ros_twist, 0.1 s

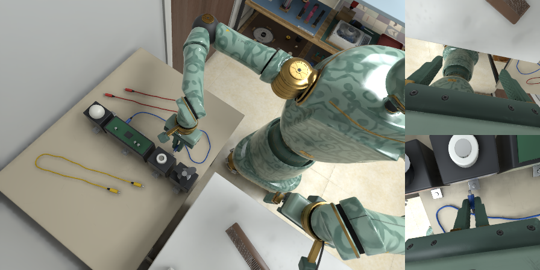R 437 -462 51, 26 -4 -96, -10 -99 1, 10. L 503 -111 242, -14 -1 -99, -12 -99 2, 110. Base. Camera 648 -339 775, -37 -9 -92, -48 87 11

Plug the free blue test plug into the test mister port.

right_twist: {linear: {x: 0.018, y: -0.024, z: -0.004}, angular: {x: 0.00, y: 0.00, z: 0.00}}
right_gripper: {position: 0.000}
left_twist: {linear: {x: 0.000, y: 0.000, z: 0.000}, angular: {x: 0.00, y: 0.00, z: 0.00}}
left_gripper: {position: 0.110}
cmd_vel: {linear: {x: 0.000, y: 0.000}, angular: {z: 0.00}}
